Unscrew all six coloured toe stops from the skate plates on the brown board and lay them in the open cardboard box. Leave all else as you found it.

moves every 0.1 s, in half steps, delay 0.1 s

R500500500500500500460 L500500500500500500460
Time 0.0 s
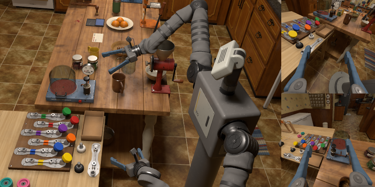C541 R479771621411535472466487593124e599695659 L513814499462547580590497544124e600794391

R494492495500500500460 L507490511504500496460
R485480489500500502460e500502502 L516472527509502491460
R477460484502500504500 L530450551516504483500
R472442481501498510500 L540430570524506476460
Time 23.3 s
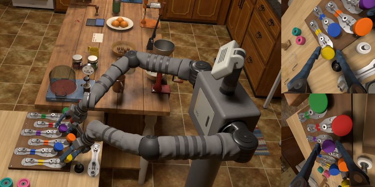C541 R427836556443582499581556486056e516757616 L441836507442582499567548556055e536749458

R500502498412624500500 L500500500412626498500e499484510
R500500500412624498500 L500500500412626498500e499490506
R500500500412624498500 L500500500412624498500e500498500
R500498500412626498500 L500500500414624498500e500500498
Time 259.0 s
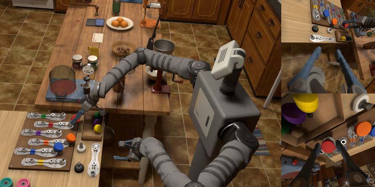C541 R442835572448585497476482405056e528764637 L505809500448570548527460588053e570736396

R500500500510486501500
R500500500520472502500
R500500500540442502500
R500500500562412501500
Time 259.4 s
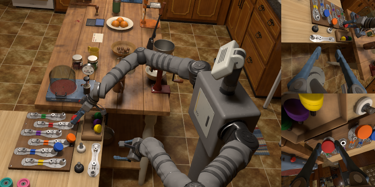C541 R442835572448585498486490401046e528764637 L505809500448570548527460588053e570736396

R500500500576392501500
R500500502582384501500e489480489
R500500502584382501500e491478491
R498500502584380501500e493478493
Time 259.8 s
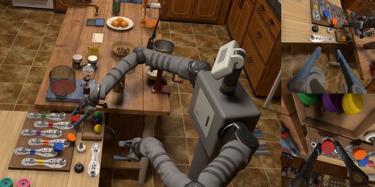C541 R442835572447585503545531416046e526762635 L505809500448570548527460588053e570736396

R498498502584380501500
R498498502584380501500
R498496502584380501500
R498496502584380501500
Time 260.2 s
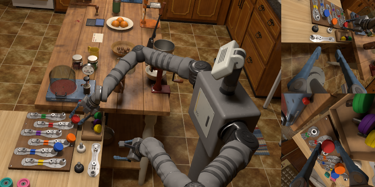C541 R442835572444582505581557486046e525759634 L505809500448570548527460588053e570736396

R498496502584380501500e501476506
R498494502584380501500e503474508
R498494502584380501500e503472508
R498494502584380501500e505472508
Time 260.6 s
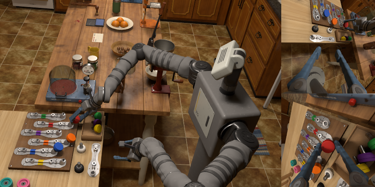C541 R442835572440580504561543566046e525756635 L505809500448570548527460588053e570736396

R498492500582380503500e505470508
R498492500582380503500
R500492500582380501500
R500492498582380501500
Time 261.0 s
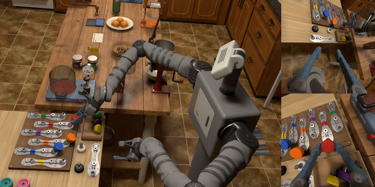C541 R442835572438578500499500600046e526751636 L505809500448570548527460588053e570736396

R500492498582380501500
R500492498582380501500
R500492498582378501500e495454490
R502492498578386501500
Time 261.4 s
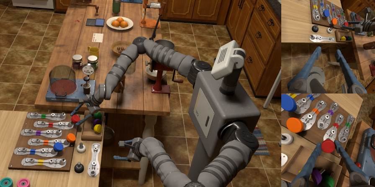C541 R442835572440580495438457565046e526746636 L505809500448570548527460588053e570736396

R502492498556418501500
R502492498530456501500
hold
hold
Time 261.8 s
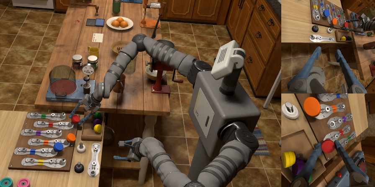C541 R442835572442581493419444517046e525740634 L505809500448570548527460588053e570736396

R502492498500498500500
hold
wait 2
R502492498496502500510
R502492498492512499500
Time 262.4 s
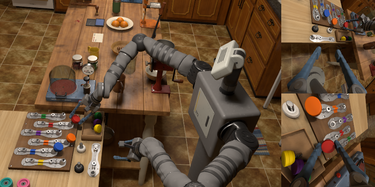C541 R442835572442581493419444516046e525740634 L505809500448570548527460588053e570736396

R500494498468546499500
R500494498444582499500
R502506504426610495500
R500506504420620495500
